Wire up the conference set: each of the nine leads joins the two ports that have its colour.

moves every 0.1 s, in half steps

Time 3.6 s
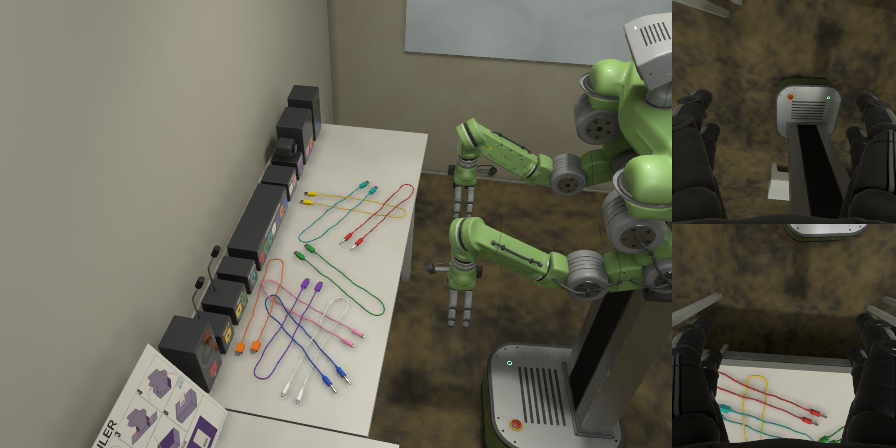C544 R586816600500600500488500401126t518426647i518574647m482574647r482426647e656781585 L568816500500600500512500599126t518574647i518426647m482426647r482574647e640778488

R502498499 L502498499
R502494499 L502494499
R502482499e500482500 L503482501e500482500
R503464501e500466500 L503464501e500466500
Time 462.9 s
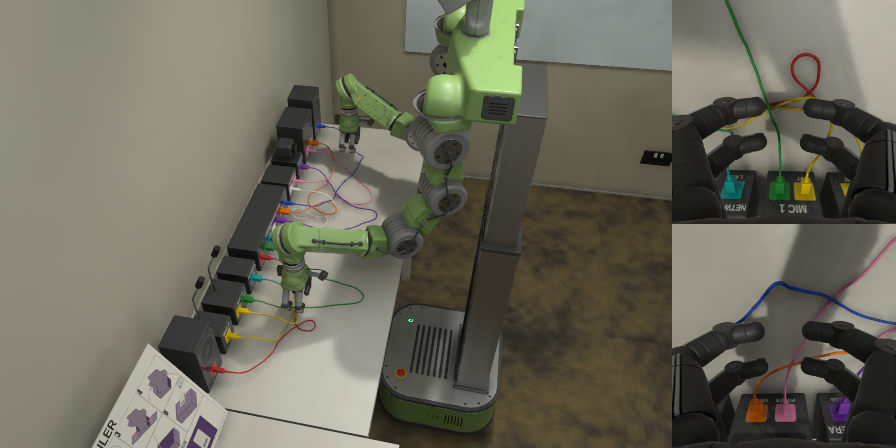C544 R500830693500600500478500403030t519477631i518523631m482523630r482477630e559784647 L460831516500600500479500402030t518523631i518477631m482477631r482523630e533786533

hold
hold
hold
hold
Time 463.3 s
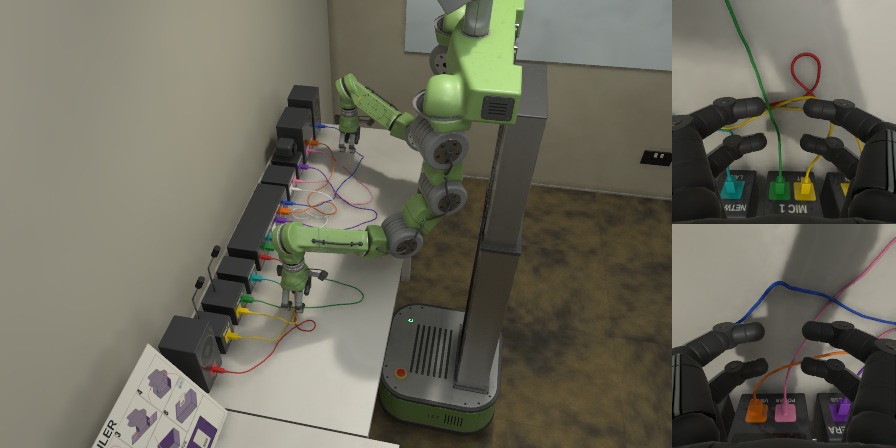C544 R500830693500600500478500403030t519477631i518523631m482523630r482477630e559784647 L460831516500600500479500402030t518523631i518477631m482477631r482523630e533786533

R502498499
hold
hold
hold
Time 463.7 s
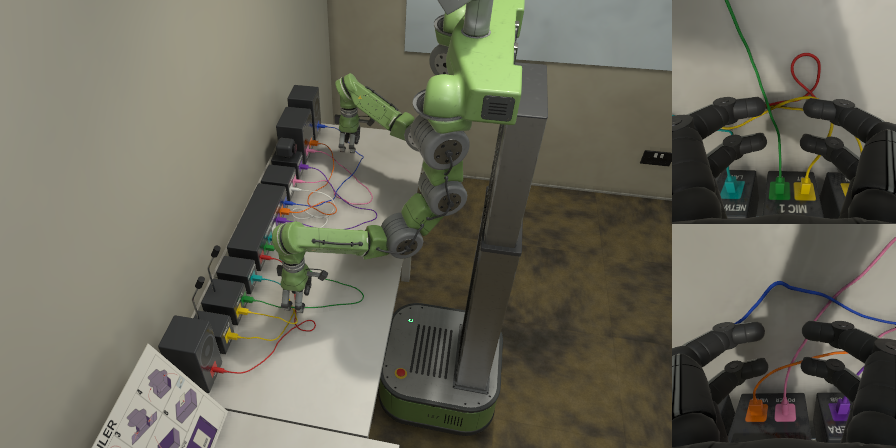C544 R500830693500600500478500403030t519477631i518523631m482523630r482477630e559784647 L460831516500600500479500402030t518523631i518477631m482477631r482523630e533786533

done
